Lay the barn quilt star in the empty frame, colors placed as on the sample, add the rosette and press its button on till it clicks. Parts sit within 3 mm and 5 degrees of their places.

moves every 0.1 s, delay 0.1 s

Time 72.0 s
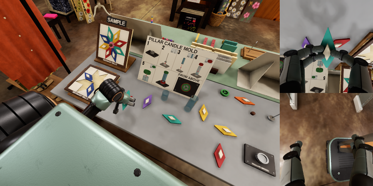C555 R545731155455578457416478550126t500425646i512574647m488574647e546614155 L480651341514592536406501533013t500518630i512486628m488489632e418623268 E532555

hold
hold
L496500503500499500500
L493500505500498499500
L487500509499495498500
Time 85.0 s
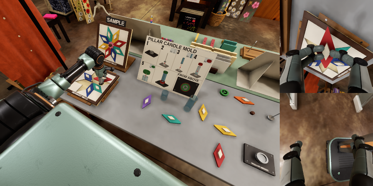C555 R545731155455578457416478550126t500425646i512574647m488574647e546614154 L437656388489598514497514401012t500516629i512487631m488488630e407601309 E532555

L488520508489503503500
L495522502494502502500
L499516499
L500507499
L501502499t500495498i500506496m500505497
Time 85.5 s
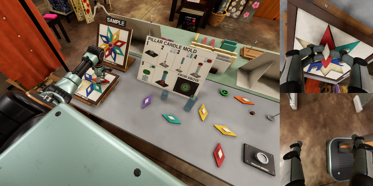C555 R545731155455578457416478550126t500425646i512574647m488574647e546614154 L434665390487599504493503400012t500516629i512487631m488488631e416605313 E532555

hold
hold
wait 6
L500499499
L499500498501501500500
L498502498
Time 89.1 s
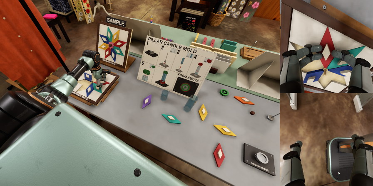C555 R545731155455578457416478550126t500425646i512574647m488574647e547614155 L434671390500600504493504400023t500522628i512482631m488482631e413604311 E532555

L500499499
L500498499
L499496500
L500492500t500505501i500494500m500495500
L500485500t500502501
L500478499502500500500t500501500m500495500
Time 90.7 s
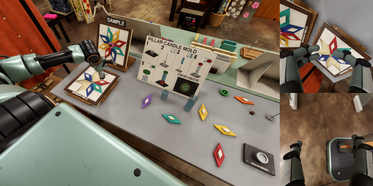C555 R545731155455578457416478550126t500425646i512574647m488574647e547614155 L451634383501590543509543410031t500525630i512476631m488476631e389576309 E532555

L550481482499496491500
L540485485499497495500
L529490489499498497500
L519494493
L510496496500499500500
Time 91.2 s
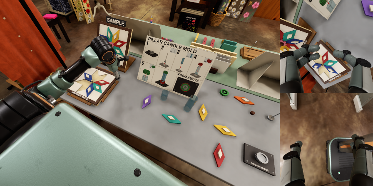C555 R545731155455578457416478550126t500425646i512574647m488574647e546614155 L470627377508590542517540410031t500525630i512476631m488476631e406602307 E532555

L504498498
hold
hold
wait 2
B500500499
B500500494
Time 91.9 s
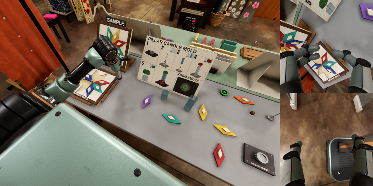C555 R545731155455578457416478550126t500425646i512574647m488574647e546614155 L471627376508590542518540410031t500525630i512476631m488476631e409604307 E532555

B501501484
B502503473
B503504462
B504505453
B504506443
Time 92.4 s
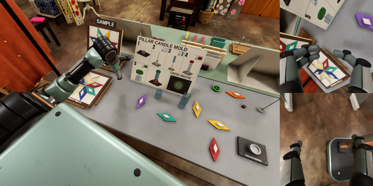C555 R545731155455578457416478550126t500425646i512574647m488574647e547614155 L472627376508590542518540410031t500525630i512476631m488476631e409604307 E532555

B505507436
B505507430
B506508424
B506508419
B507508417
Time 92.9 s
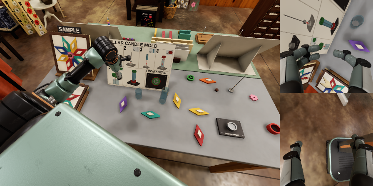C555 R545731155455578457416478550126t500425646i512574647m488574647e547614155 L471627376508590542518540410031t500525630i512476631m488476631e409604307 E532555

B507508414
B506509414
B506508419
B506508420
B506508424
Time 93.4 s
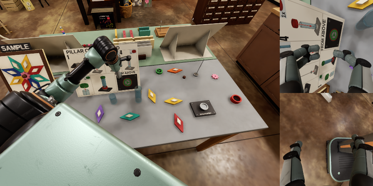C555 R545731155455578457416478550126t500425646i512574647m488574647e547614155 L472627376508590542518540410031t500525630i512476631m488476631e409604307 E532555

B505507430
B505507435
B504506445
B503505452
B503503462
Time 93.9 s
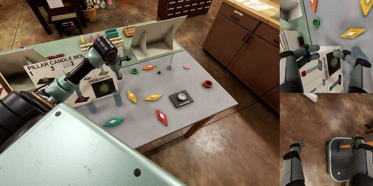C555 R545731155455578457416478550126t500425646i512574647m488574647e547614154 L471627376507590542518540410031t500525630i512476631m488476631e409604307 E532555

B502503473
B501502484
hold
hold
hold
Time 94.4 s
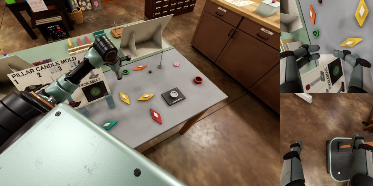C555 R545731155455578457416478550126t500425646i512574647m488574647e547614155 L471627376508590542518540410031t500525630i512476631m488476631e409604307 E532555

hold
hold
L504502498
L510504496500499500500
L519508493500498499500
L528512490500498498500
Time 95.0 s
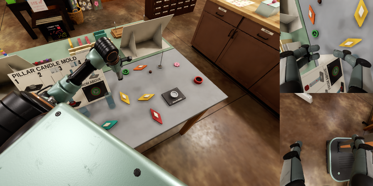C555 R545731155455578457416479550126t500425646i512574647m488574647e547614155 L474628375508590542519540410031t500525630i512476631m488476631e416611305 E532555

L538519486499497495500
L548524482497496492500
L553526480495495491500
L554527481492495492500
L547531485484494499500
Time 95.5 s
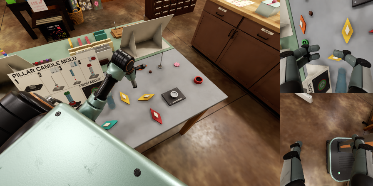C555 R545731155455578457416478550126t500425646i512574647m488574647e546614155 L496639368515591538529533410031t500525630i512476631m488476631e449627290 E532555

L539536489477494505500
L525538494476495509500
L514540497479496510500
L505536498486497508500
L501530499493498504500
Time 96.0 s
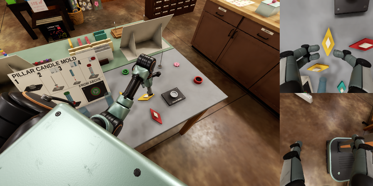C555 R545731155455578457416478550126t500425646i512574647m488574647e546614154 L511659363502600504536502407031t500525630i512476631m488476631e470623296 E532555

L499520498
L499510499500500500500
hold
hold
hold
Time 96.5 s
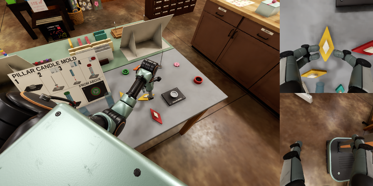C555 R545731155455578457416478550126t500425646i512574647m488574647e546614155 L511667362500600500537500407031t500525630i512476631m488476631e470623296 E532555

hold
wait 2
L499500500
L498500500
hold
hold
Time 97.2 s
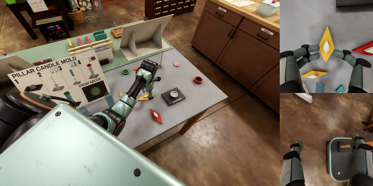C555 R545731155455578457416478550126t500425646i512574647m488574647e546614155 L511667363500600500537500407031t500525630i512476631m488476631e470623296 E532555

hold
L499505500500499500500
L498511500
L498514500
L498513500
L499510499
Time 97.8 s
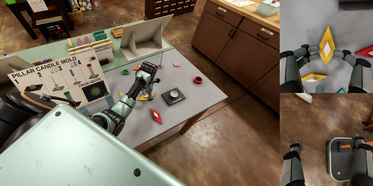C555 R545731155455578457416478550126t500425646i512574647m488574647e546614155 L511672363500600500538500407031t500525630i512476631m488476631e469623296 E532555

L499506499
L500502499
hold
hold
Lt500495500i500505500m500505500
L499500500
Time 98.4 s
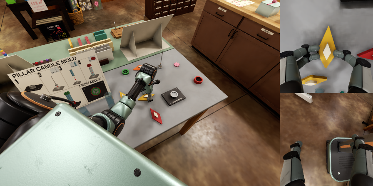C555 R545731155455578457416478550126t500425646i512574647m488574647e546614155 L511674363500600500538500407030t500524630i512477631m488477631e469623296 E532555

Li500505500m500505500
Lt500497500i500505500m500505500
Li500505500m500505500
Lt500501500i500505500m500505500
Lt500503500i500505500m500505500
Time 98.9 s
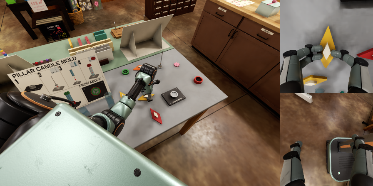C555 R545731155455578457416478550126t500425646i512574647m488574647e546614155 L510674363500600500538500407017t500519629i512485630m488485630e469623296 E532555

Li500505500m500505500
Li500505500m500505500
Li500505500m500505500
Li500500501m500505500
Li500499500m500505500
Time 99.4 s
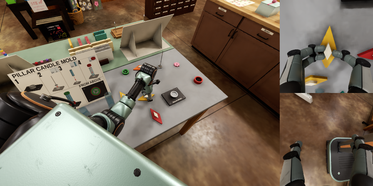C555 R545731155455578457416478550126t500425646i512574647m488574647e546614155 L510674363500600500538500407014t500522629i512491631m488492631e469623296 E532555

Lt500496500i500501500m500500499
Lt500493498i500503498m500501498
Lt500491497i500505498m500503498
Lm500504497
L499499500
L499496500i500506497m500505497
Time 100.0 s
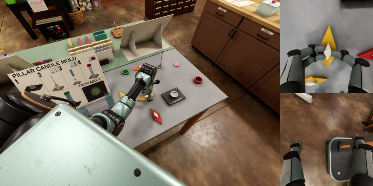C555 R545731155455578457416478550126t500425646i512574647m488574647e546614155 L510674363500600500538500407012t500520629i512490631m488491630e469623296 E532555

L500491500t500493497
L500484500m500506497
L499475499502499499500
L498464499504498498500
L495456499508496495500t500496498i500505497m500504497
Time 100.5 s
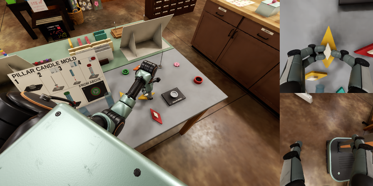C555 R545731155455578457416478550126t500425646i512574647m488574647e546614155 L510666363501600502538501408011t500519629i512490631m488491631e469623295 E532555

L491450500514494491500
L483451500519492488500t500495498m500505497
L473452502521491487500t500494498i500506497
L462459506518491491500m500506497
L450469510512490496500
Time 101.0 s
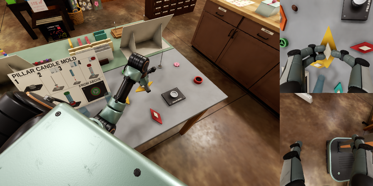C555 R545731155455578457416478550126t500425646i512574647m488574647e546614155 L502641364516594531551519416011t500519629i512490631m488491630e450627291 E532555

L443478513506489500500i500507496
L441483514502488504500t500496498i500505497m500504497
L444485513501489505500
L450486511501491504500
L458488509501493502500m500504498
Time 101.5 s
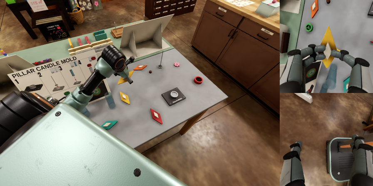C555 R545731155455578457416478550126t500425646i512574647m488574647e547614154 L474631371506591542565528430012t500519629i512490631m488491630e411608303 E532555

L466490507500495501500
L473492505500497500500
L480493504500498499500
L486495503
L492496502t500495498i500506496m500505497
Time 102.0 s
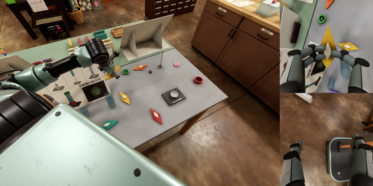C555 R545731155455578457416478550126t500425646i512574647m488574647e547614155 L459627374502590543570529435012t500519629i512490631m488491631e389573310 E532555

L496497501i500506497
L499498500i500505497m500504498
hold
Lt500496499
L500499499500499500500
